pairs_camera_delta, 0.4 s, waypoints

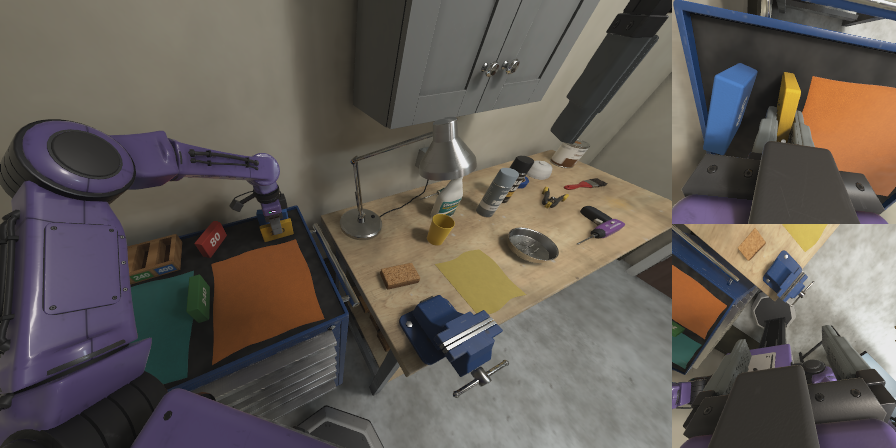R 262 -80 193, 0 71 71, 97 18 -18, 94. L -191 11 717, 0 71 71, 37 65 -66, 20. Base. Head 15 45. Camera 1524, 0 -71 -71

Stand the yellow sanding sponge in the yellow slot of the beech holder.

R: position x=+0 y=+0 z=+0 | L: position x=-1 y=-41 z=-40 grip=-20 | base forward=+0 left=+0 turn_left=+0.0 | head pan=-0.1 tilt=-0.1
